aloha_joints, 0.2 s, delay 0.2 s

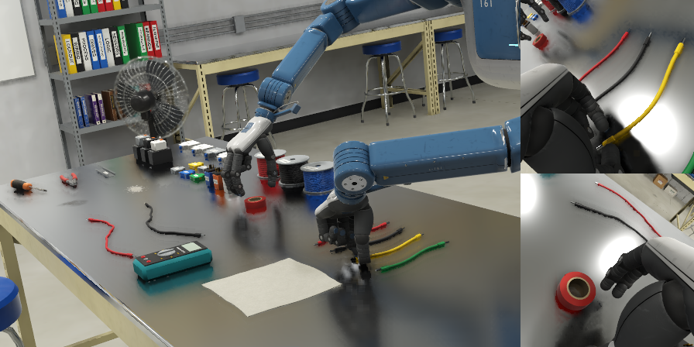R joints 32 83 -60 107 -129 32 -136, 630 -539 945, 1 7 -100, 100 0 1, 86, tips 21 13 177, 34 120 178, 9 120 178, -14 57 94, -30 56 84. L joints 51 26 -60 73 90 -78 -77, 715 71 898, 0 -1 -100, 36 93 -1, 9, tips 24 -44 155, 25 -88 156, 9 -62 105, -14 -57 94, -30 -56 85. Torso joints 545. Camera 1664 1466 1547, -45 -86 -25, -86 49 -13
[0.886, 0.446, -1.056, 1.265, 1.574, -1.356, -1.350, 0.07, 0.024, -0.044, 0.155, 0.025, -0.088, 0.156, 0.009, -0.062, 0.105, -0.014, -0.057, 0.094, -0.030, -0.056, 0.085, 0.554, 1.443, -1.043, 1.869, -2.258, 0.555, -2.381, 0.63, 0.021, 0.013, 0.177, 0.034, 0.120, 0.178, 0.009, 0.120, 0.178, -0.014, 0.057, 0.094, -0.030, 0.056, 0.084, 0.545]

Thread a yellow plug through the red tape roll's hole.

[0.885, 0.444, -1.058, 1.263, 1.571, -1.354, -1.350, 0.08, 0.024, -0.044, 0.155, 0.024, -0.090, 0.158, 0.009, -0.062, 0.106, -0.014, -0.057, 0.094, -0.030, -0.056, 0.085, 0.595, 1.363, -1.016, 1.872, -2.279, 0.658, -2.368, 0.63, 0.021, 0.012, 0.177, 0.033, 0.121, 0.178, 0.009, 0.120, 0.178, -0.014, 0.057, 0.094, -0.030, 0.056, 0.084, 0.545]
